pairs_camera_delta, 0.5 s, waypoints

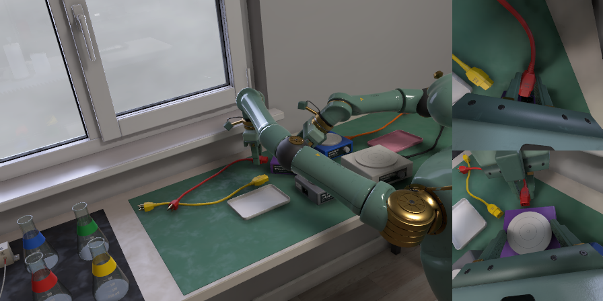R 217 0 1353, -62 64 45, 17 -45 88, 91. L 108 29 1396, 14 89 43, 32 -45 83, 27. Camera 1544, -13 -89 -44

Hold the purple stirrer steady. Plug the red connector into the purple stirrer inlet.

R: position x=+2 y=+16 z=+5 rotation rx=-0.7 ry=+0.6 rz=-2.2 grip=-21 | L: position x=+7 y=+0 z=+15 rotation rx=+0.3 ry=+0.1 rz=+0.3 grip=-27
